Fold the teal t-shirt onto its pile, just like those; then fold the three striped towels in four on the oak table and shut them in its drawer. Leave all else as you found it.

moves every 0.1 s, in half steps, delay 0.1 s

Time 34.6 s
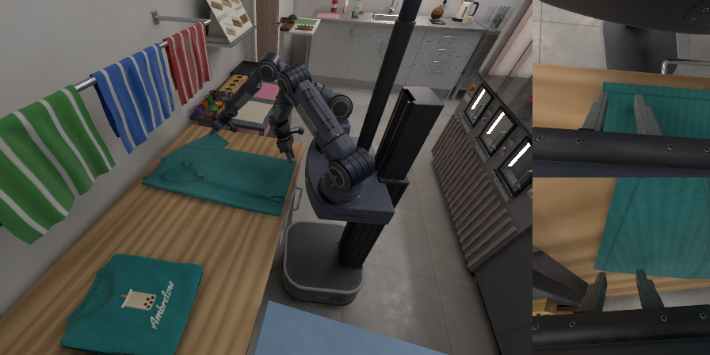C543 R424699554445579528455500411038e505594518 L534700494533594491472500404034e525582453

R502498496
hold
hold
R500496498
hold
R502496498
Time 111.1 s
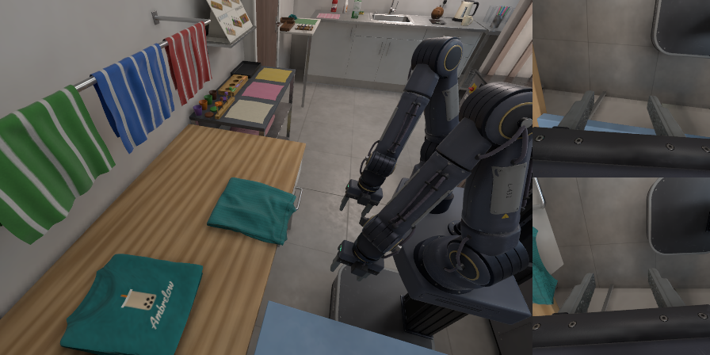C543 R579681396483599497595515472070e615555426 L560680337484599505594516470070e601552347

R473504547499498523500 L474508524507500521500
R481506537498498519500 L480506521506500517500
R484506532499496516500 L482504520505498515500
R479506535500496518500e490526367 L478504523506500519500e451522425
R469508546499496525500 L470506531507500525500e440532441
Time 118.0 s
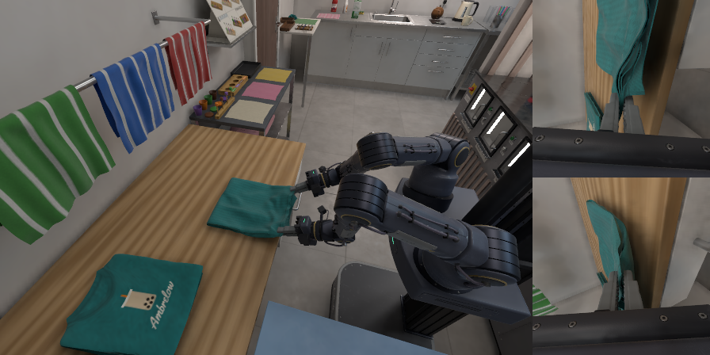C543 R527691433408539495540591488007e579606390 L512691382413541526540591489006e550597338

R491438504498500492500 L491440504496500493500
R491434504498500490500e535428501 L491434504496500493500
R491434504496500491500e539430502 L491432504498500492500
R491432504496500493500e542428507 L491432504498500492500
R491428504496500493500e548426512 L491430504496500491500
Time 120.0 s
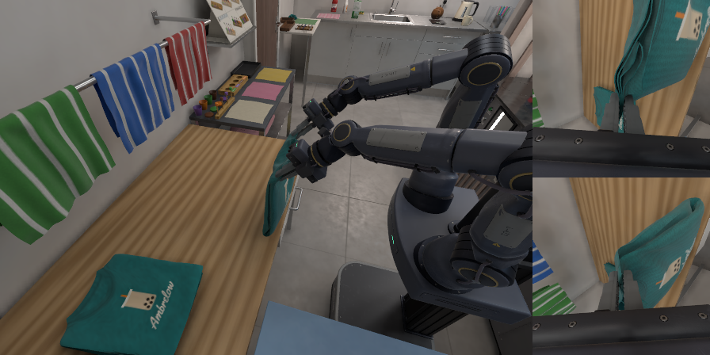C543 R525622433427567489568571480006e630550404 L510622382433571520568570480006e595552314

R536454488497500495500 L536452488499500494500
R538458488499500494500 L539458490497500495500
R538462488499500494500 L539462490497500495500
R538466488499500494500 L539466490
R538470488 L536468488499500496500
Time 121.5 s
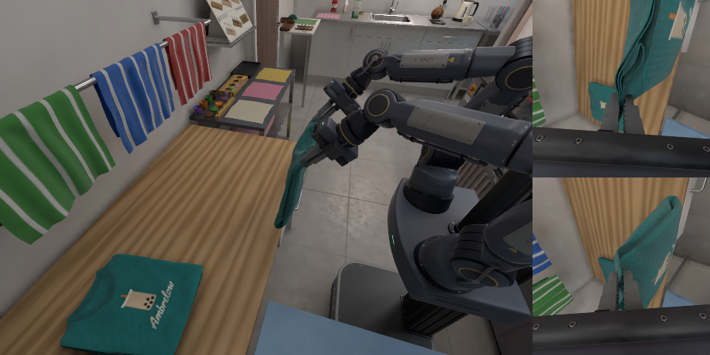C543 R540606429432573488573565479006e646549396 L525606378438577518573564478006e608549305

hold
hold
hold
hold
hold
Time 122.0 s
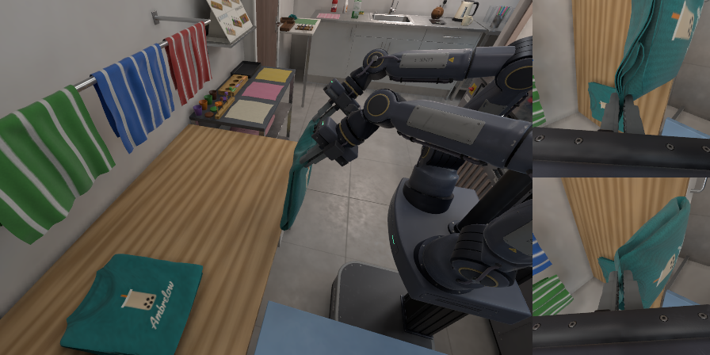C543 R540606429432573488573565479006e646549396 L525606378438577518573564478006e608549305

hold
hold
hold
hold
hold
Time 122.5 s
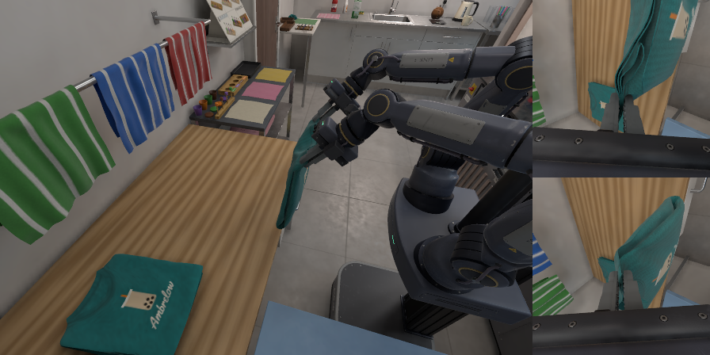C543 R540606429432573488573565479006e646549396 L525606378438577519573564478006e608549305

hold
hold
hold
hold
hold
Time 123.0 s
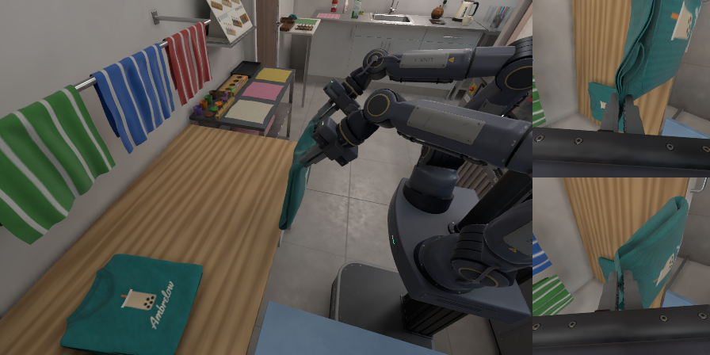C543 R540606429432573488573565479006e646549396 L525606378438577518573564478006e608549305

hold
hold
hold
hold
hold
hold
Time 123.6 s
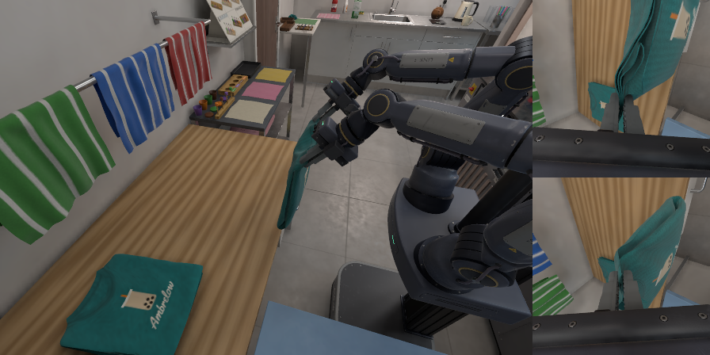C543 R540606429432573488573565479006e646549396 L525606378438577518573564478006e608549305

Le493504495
Le486506491
Le483508489
Le483508489
Le481510488
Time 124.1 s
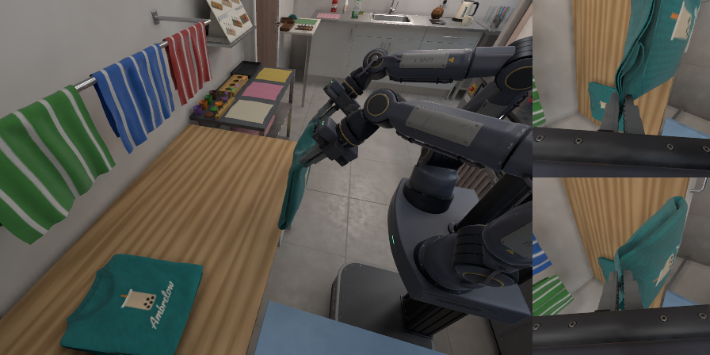C543 R540606429432573488573565479006e646549396 L525606378438577518573564478006e606550303

Le479510486
Le477510487
Le477512487
Le472514485
Le470518484
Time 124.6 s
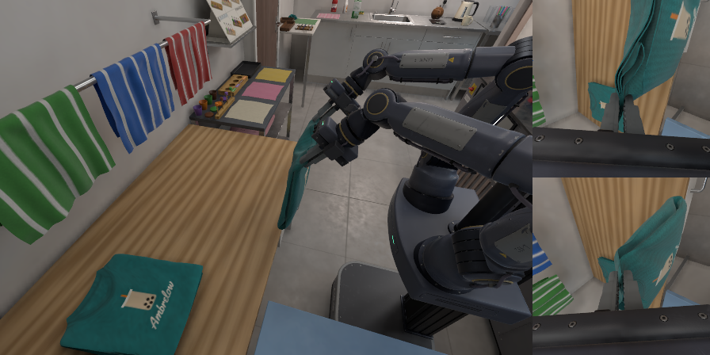C543 R540606429432573488573565479006e646549396 L525606378438577519573564478006e601553300

Le466520483
Le462524484
Le455528483
Re492504491 Le463524488
Re477512468
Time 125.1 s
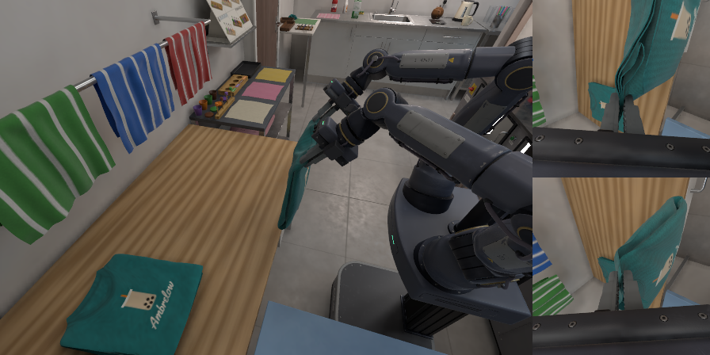C543 R540606429432573488573565479006e646549396 L525606378438577519573564478006e592558295

Re463522451
Re457530444
Re454536447
Re453538451
R502500491498500498500e465532460 L502498491
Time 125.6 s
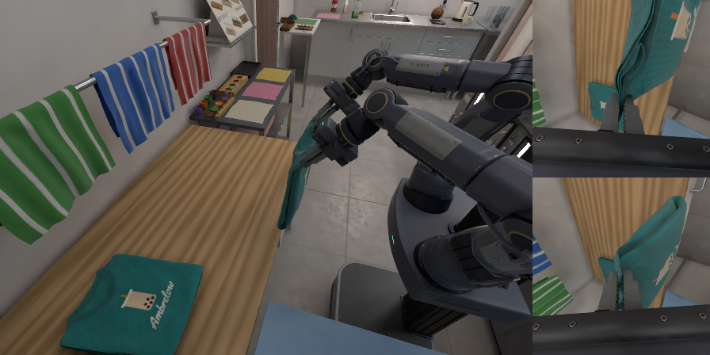C543 R540606429432573488573565479006e639555384 L525606378438577518573564478006e590560294

R502500479498502498500 L498500480498502498500
R501500467497504497500 L495500466
R499500457499504496500 L493500457499504496500
R499500449499504496500 L492500453499504496500
R498502445497504497500 L488502445497506495500e531498473
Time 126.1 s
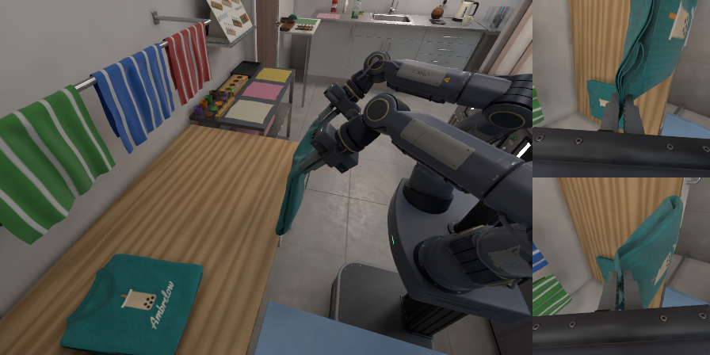C543 R540606421434574489574563476006e636561375 L524606370440578519574563476006e595559291

R499502439497506495500 L487502441497506495500e531500471
R499502437497506495500 L487502437497506495500e526506468
R498502433499506494500e504540452 L488502433497506495500e517514464
R497502429497506495500e497550447 L487502429497506495500
R497502427497506495500e498548451 L485502430496506493500
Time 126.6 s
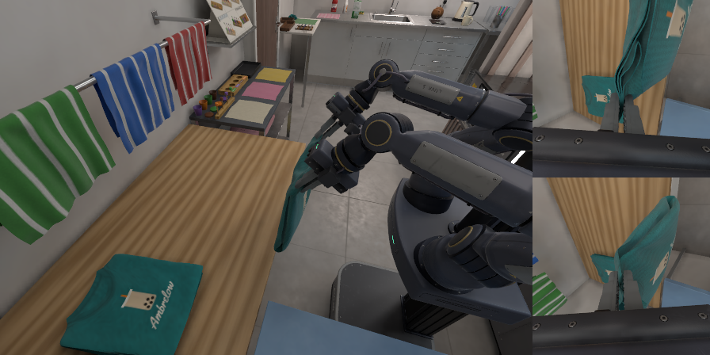C543 R539607405437577491576559471006e639568365 L520607354445581521575559471006e602560283

R497500431497506495500e505538464 L485502432496506493500
R498500433497506495500 L486500434497504495500
R500502433497506495500 L486502434497504495500
R501502436497506495500e502534473 L487500437497506495500
R499502439497504495500e492544471 L489502441497506495500
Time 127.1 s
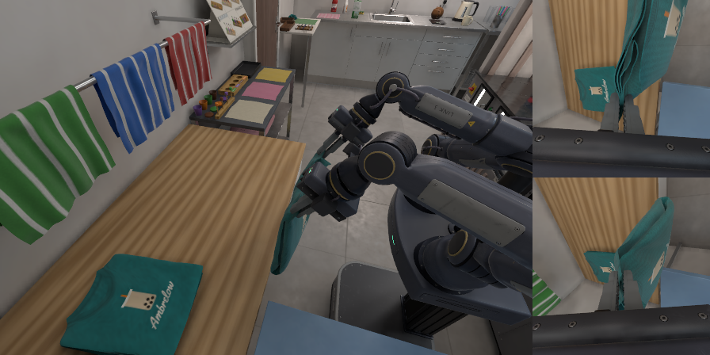C543 R539608387440580493577554466006e640578355 L516608336450584522577554466006e604566273

R498500445497504495500e491540475 L490500445497504497500
R498500453497504497500 L490500453497504497500
R499500459497504497500e497524484 L491500459497504497500
R500500463e495524487 L495500466497504497500
R501498477500502498500 L497500478
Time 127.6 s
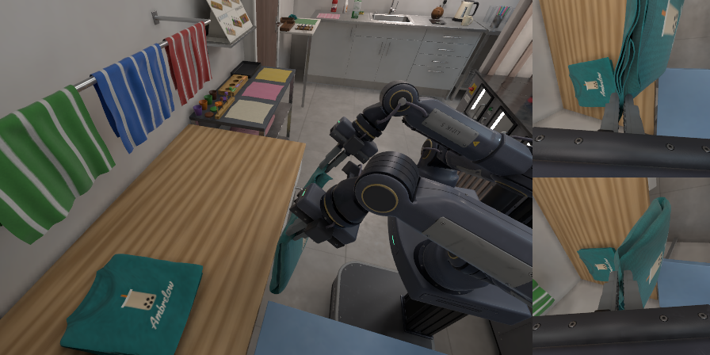C543 R538608373443582493577551462006e639587349 L513608323454586522577551462006e604572267

L500498492
R504498501
hold
hold
hold
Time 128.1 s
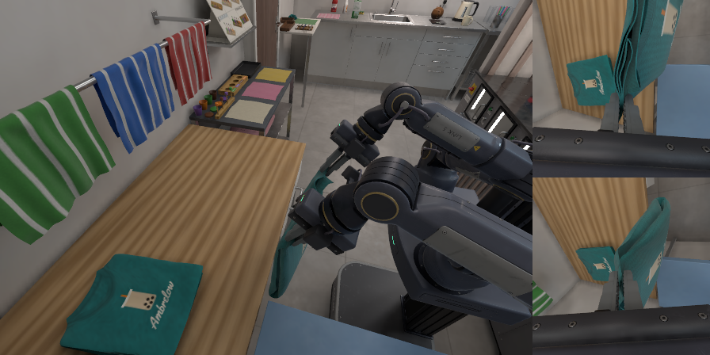C543 R538608371443582494577550462006e639589348 L513608321455586522577550461006e603573266

hold
R503496503
hold
hold
R505498503
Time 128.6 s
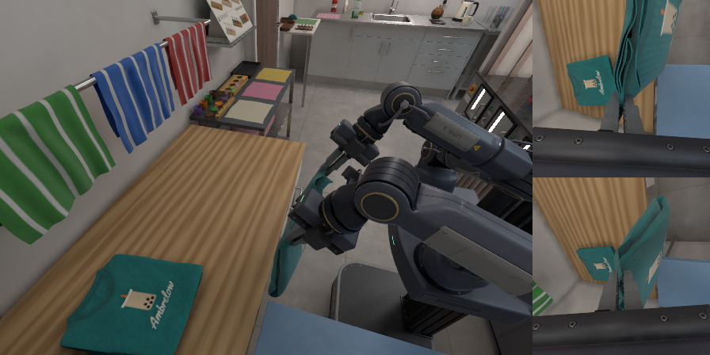C543 R538608371444582494578550462006e639589348 L513608321455586522577550461006e603573266

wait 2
Le510486508
Le526464527
Le538448543
Le538446551
Le534448554
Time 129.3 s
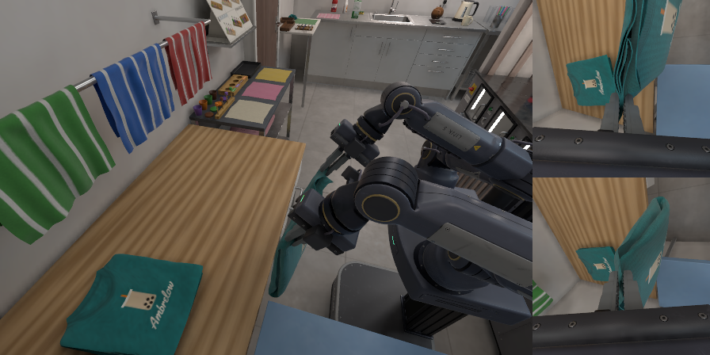C543 R538608371443582494577550462006e639589348 L513609321455586522577550461006e608567271

Le531454557
Le525460558
Le520466555
Le516472546
hold
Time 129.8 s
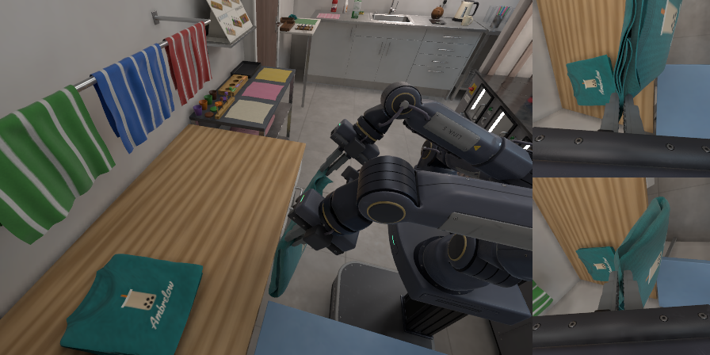C543 R538608372443582494577550462006e639589348 L513609321455586522577550461006e614555286

hold
hold
hold
hold
L505496503499498504500
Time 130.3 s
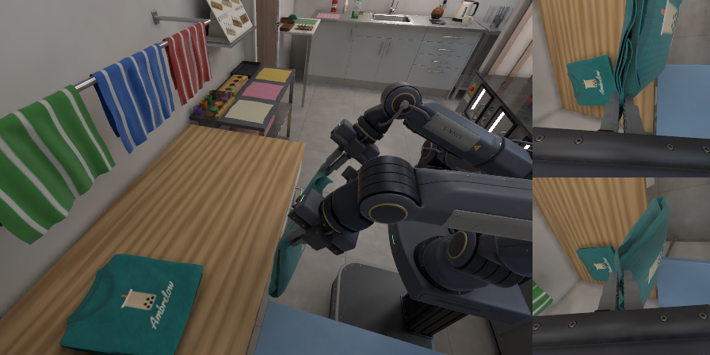C543 R538608371443582494578550462006e639589348 L513609321455586522577550461006e615553289

L507498503495498507500e520486526
L507500505494498510500e516496507
L507500505494496510500e509510476
L504496501495494515500
L505494503494496522500
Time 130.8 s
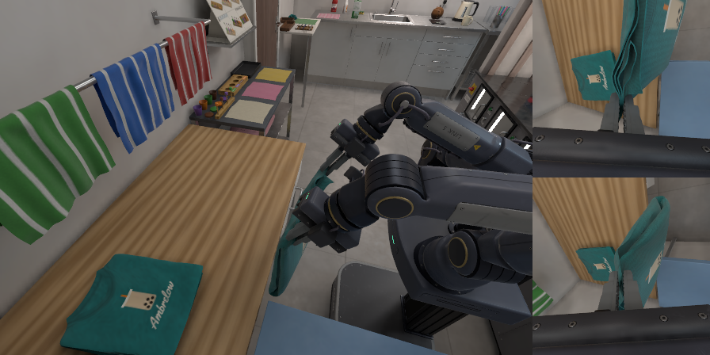C543 R538608372444582494578550462006e639589348 L513609322448584518575554462006e618553290

L506496507495496526500e514528444
L506496509498496527500e513530446
L504496507500496529500e514530450
L503496505502496530500e514528458
L504496507506498529500
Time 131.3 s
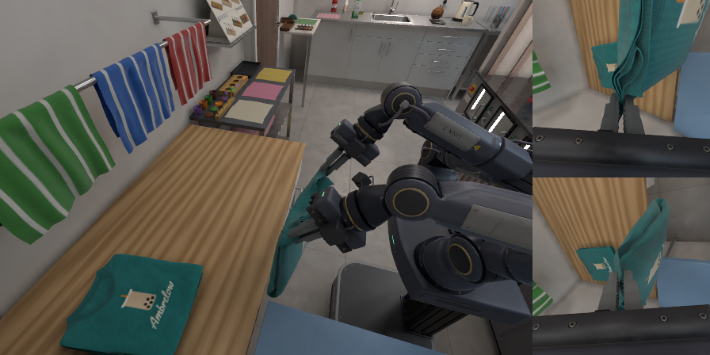C543 R538608372444582494578550462006e639589348 L514608323430570513562569463006e622559277

L506498507511498530500e517526464
L505498505513498530500e515528464
L506496507514500528500e512526469
L503496505510502518500e508516482
hold
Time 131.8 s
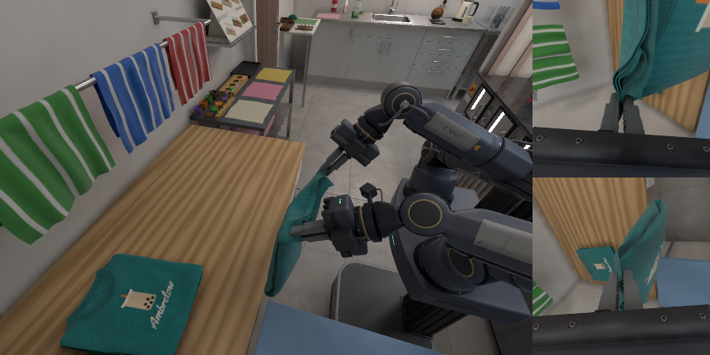C543 R538608371444582494578550462006e639589348 L514608324415550518544585471005e626566268

L502498502500500502500
hold
hold
hold
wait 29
R497500515500500502500 L499498515e488500501
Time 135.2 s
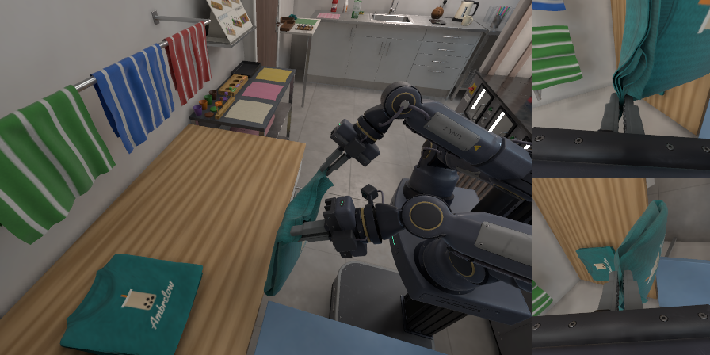C543 R538608372443582494577550462006e639589348 L514608324415549518543586471005e626566268

R490500531501500506500 L494498530502500502500e474498504
R485500546504498509500 L491498543504500501500e466490515
R483500555506498511500 L490500549504498501500e472476533
R481502563507498513500 L488500558504500501500e478460558
R478502568507498515500 L485500563504500501500e485446581
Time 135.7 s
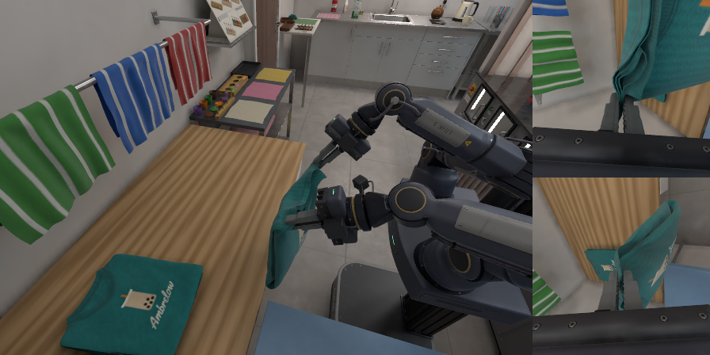C543 R535609379439579495575556464006e637588349 L512609331414548519543586473005e621564271

R475502575508496517500 L484500567506500499500e495436611
R473502575510496518500 L485500571506500499500
R473502582510496518500 L483498575506500501500
R473500584510496518500 L484498577506500501500
R471500586508496519500e458488525 L482500578506500501500
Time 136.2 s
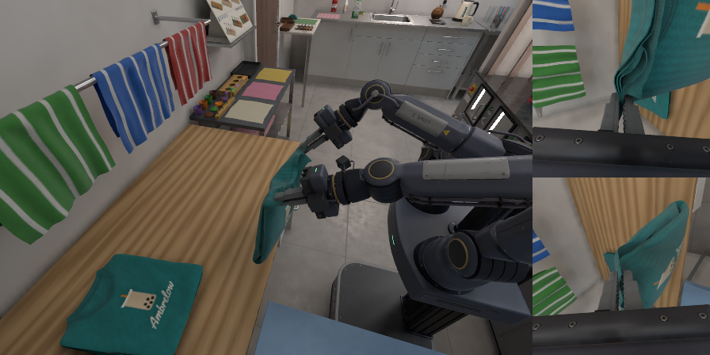C543 R526610399428569498567569472006e630586353 L506609350415548521543587478005e620548304

R470502580508496519500 L481500576506500501500e488496607
R472502580510498518500 L483498573506500501500e480504570
R473500575510498518500 L482496569508498500500e476506548
R475500573510496518500 L485498571506500499500e476508548
R478500570508496517500 L486498566506500499500e476508540
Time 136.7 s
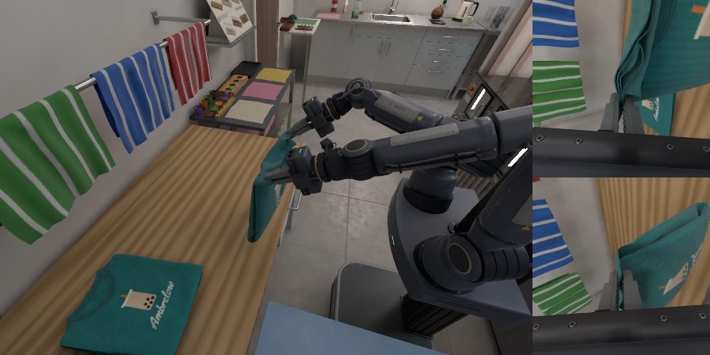C543 R518610419418557500556580479006e619583360 L500611369415547523544588483005e616546331

R481498563507498515500 L488496558e479508535
R482498557507498513500 L489496552504500501500e481508535
R484500548507498513500 L491498545504500501500e487510534
R490500537504498511500 L493498534e491510533
R496498521 L496496521e496506521
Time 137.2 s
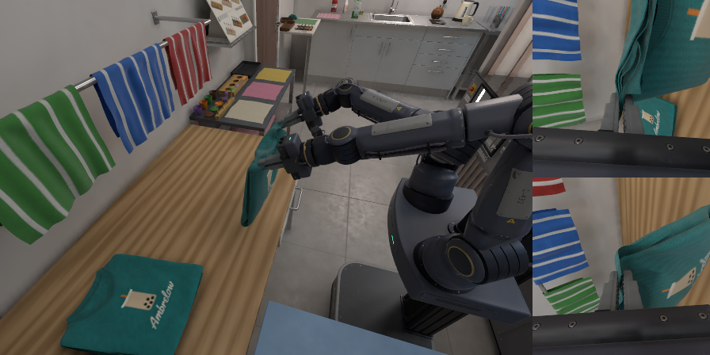C543 R512611434412547501547587485006e609581369 L496611382415547524545588486005e611548339

Le498502511
hold
hold
hold
hold
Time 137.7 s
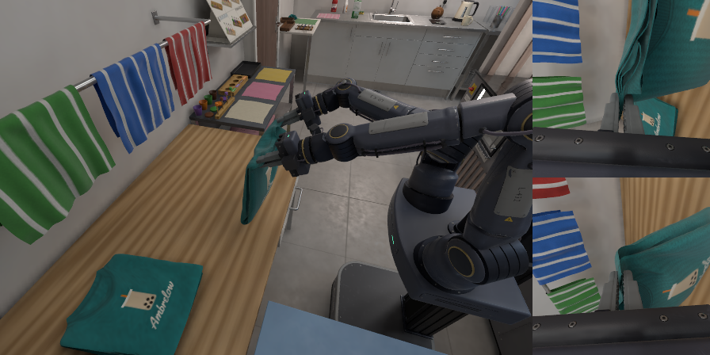C543 R511611436411546501545588486006e607581370 L496611384415547525545588486005e610549342

R502498500 L502496500
R502498498
hold
hold
hold
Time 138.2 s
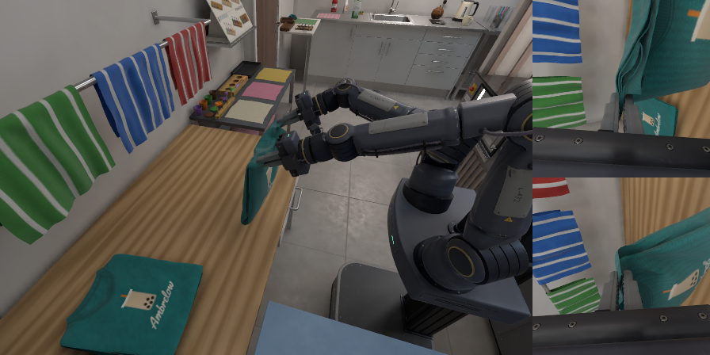C543 R511611435411546501545588486006e607581370 L495611384415547525545588486005e610549341

R502498502
hold
hold
hold
hold
hold
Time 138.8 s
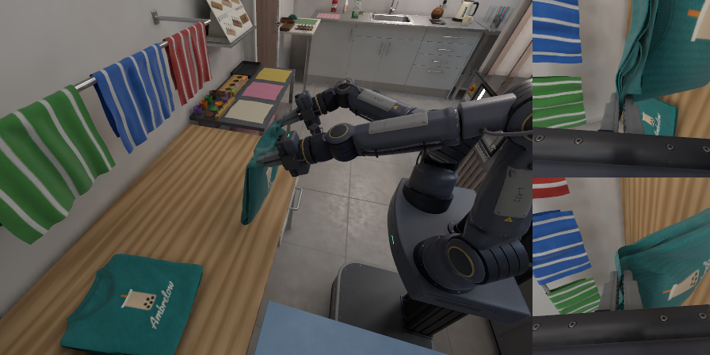C543 R511611436411546501545588486006e607581370 L495611384415547525545588486005e610549341

hold
Re511478512
Re528448527
Re541430540
Re543432548
Re542434554
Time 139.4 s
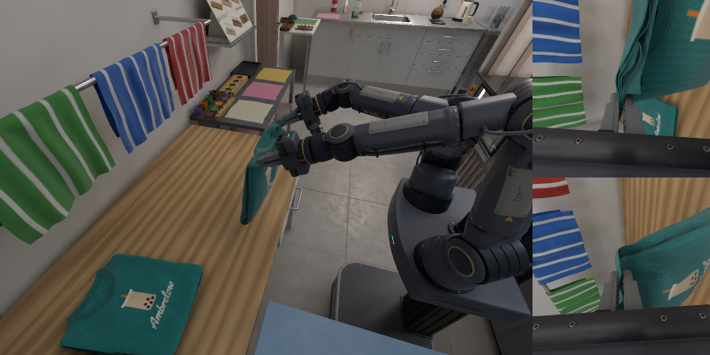C543 R511611436411546501545588486006e612573375 L496611384415547525545588486005e610548342

Re542440561
Re538446563 L504496499502500500500e500500502
Re537450568 Le500502502
Re534456572 L502496500
Re530464573
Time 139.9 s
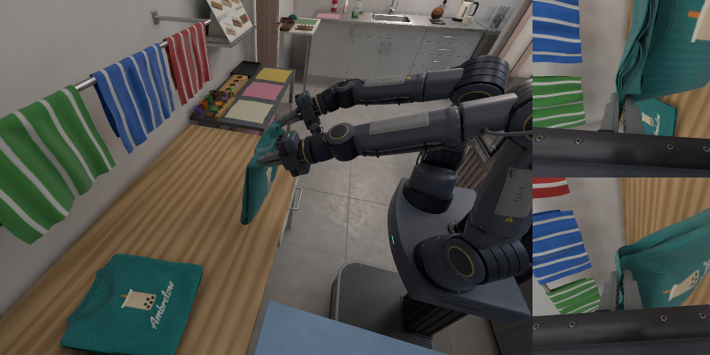C543 R511611435411546501545588486006e622557391 L496611384415547525545588487005e610548341

Re524472562
hold
hold
hold
hold
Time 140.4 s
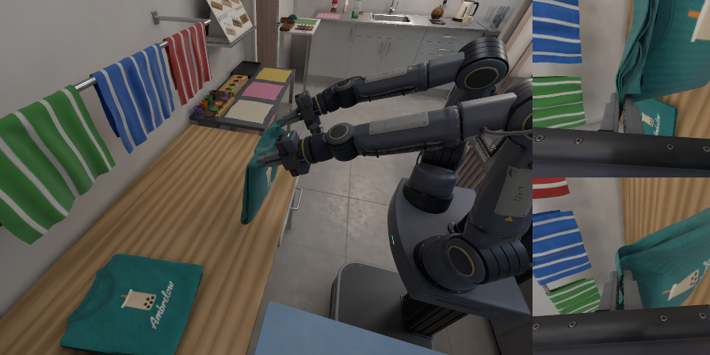C543 R511611436411546501545588486006e627552403 L496611384415547525545588487005e610548342

hold
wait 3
R502498500511510502500 L502498500506504501500
R502498500520520500500 L502498500513510501500
R501498496527526500500 L503498497515512501500
R502496498527526500500e497522439 L504498499514514499500
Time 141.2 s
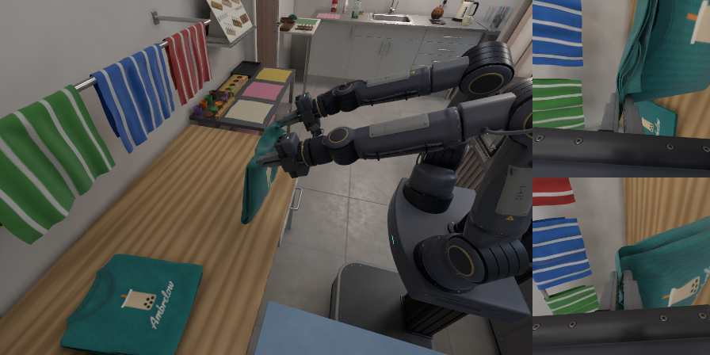C543 R511611436412545513544589490006e627553398 L496611384416545531544589489005e611549342

R502498500527526500500e491532430 L502496500514514499500
R502498502527524500500e478560396 L500496498515514501500e491502496
R502498500529524500500e463602359 L502498498515512501500
R502496498527524500500 L502498500513512501500
R502494498517516503500 L502496498508508500500
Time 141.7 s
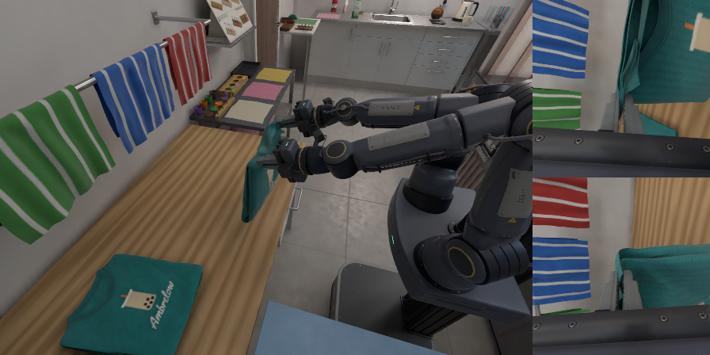C543 R511611436418539541543590502006e624566375 L496611384421541546543590495005e609549341

R502496500507506503500 L502496500
R505498505
hold
hold
hold
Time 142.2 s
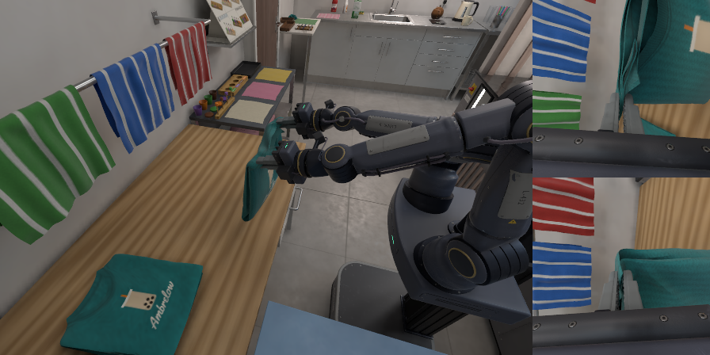C543 R511611436419536547542591504006e622577363 L496611384422540549543590496005e608549340

hold
hold
hold
hold
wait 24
R500498502505500505500e507472523
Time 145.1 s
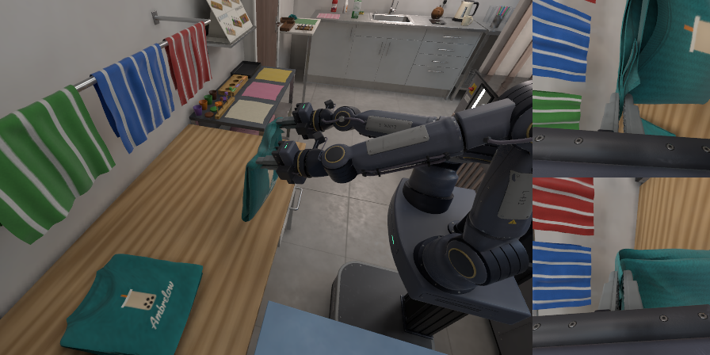C543 R511611435419536547542591504006e622577363 L496611384422540549543590496005e608549340

R502498502508500510500e516448544
Le502502510
hold
hold
hold
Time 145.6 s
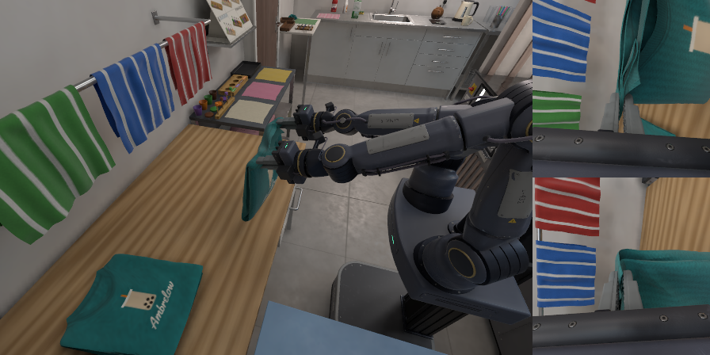C543 R511611436418531548538592507006e624570369 L496611384422540549543590496005e608549341

R502496500
hold
hold
hold
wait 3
R502498500503502505500
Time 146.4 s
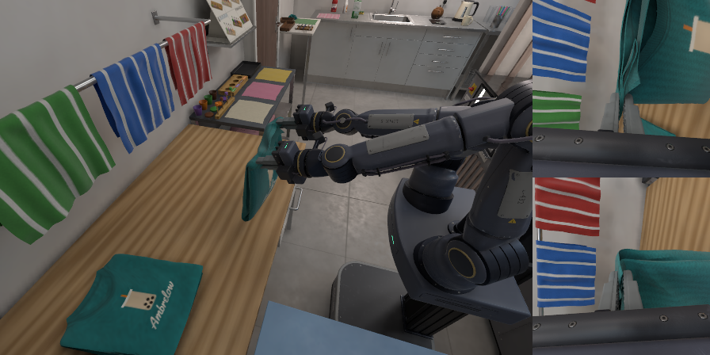C543 R511611436418531548538592507006e624570369 L496611384422540549543590496005e608549341

R502498500506506509500e500492510
hold
hold
hold
hold
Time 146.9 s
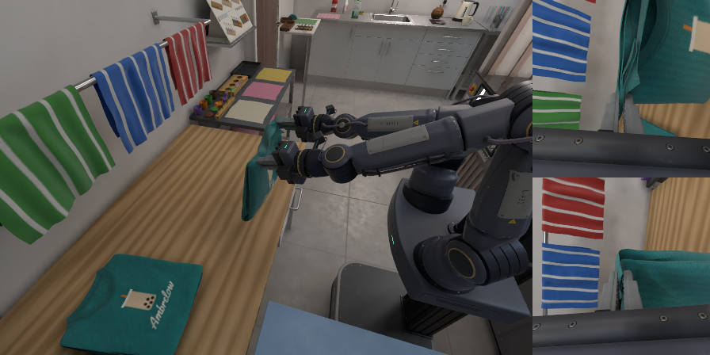C543 R511611435418526551535593508006e624569370 L496611384422540549543590496005e608549340

hold
Re501488512
Re503470534
Re506456558
Re507450572
Re507452578
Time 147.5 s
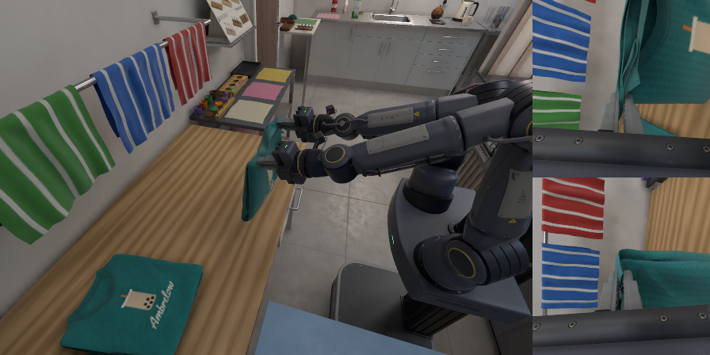C543 R511611435418526551535593508006e625564376 L496611384422540549543590496005e608549341

Re503458581
Re501466582
Re499472582
Re496478579
Re495484571
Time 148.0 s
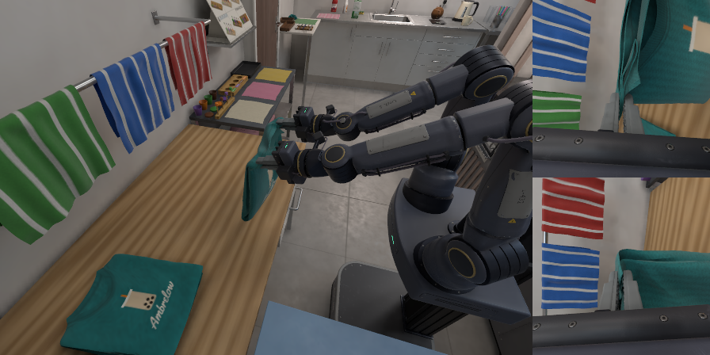C543 R511611435418526551535593508006e625554397 L496611384422540549543590496005e608549341

hold
hold
hold
hold
hold
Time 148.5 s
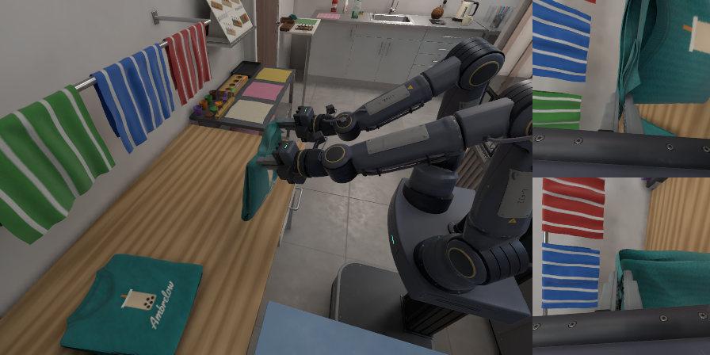C543 R511611435418526551535593508006e624552406 L496611384422540549543590496005e608549341

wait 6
R500498492498500498500 L506498490
R497498484493500495500 L508498482498500502500e509498502
R495496475490500494500 L511496473497500503500e513498505
R494496471490500492500 L512498471e514498499
R493496467488500490500 L513498466496498501500
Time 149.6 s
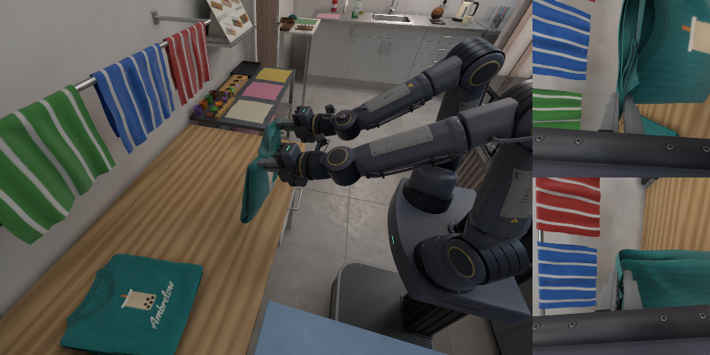C543 R510611433419531550538592504006e625552406 L497611381422540548543590494005e610548341

R494496462485500489500 L514498460495498503500
R494496460483500487500 L517496457493498504500
R493498459483500487500 L519496457495500503500
R495498458483500485500 L521496457494500501500
R495498456483500485500 L523498454492500502500
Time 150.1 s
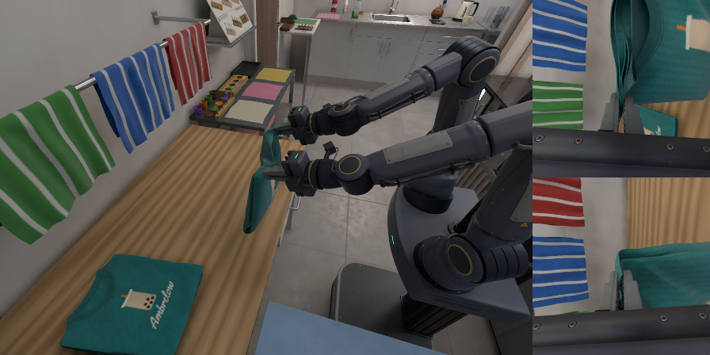C543 R508611424423544545547588494006e624552410 L500611372421541546541591491005e614547335

R496498454480502484500 L524496452493498504500
R498500451478500484500 L526496451493498504500e520494440
R500500453480496484500 L526494451493498504500e519498426
R502498453481492486500 L528494449492498502500e521502418
R502498453485486489500 L531498452492500500500e522506424
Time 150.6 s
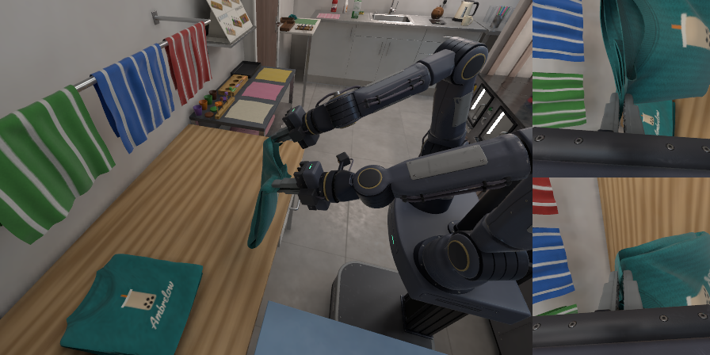C543 R507611411431563536560578479006e620553413 L507610359420542542540590484005e620545320

R502496454489480494500 L530500457493498497500e532502469
R502498454489478496500 L531500454492498493500e546494543
R507498456489476496500 L533496456494496491500e555492593
R508496459489476496500 L534496458494496489500e546498590
R509496457491476496500 L534498458494496489500e534504572
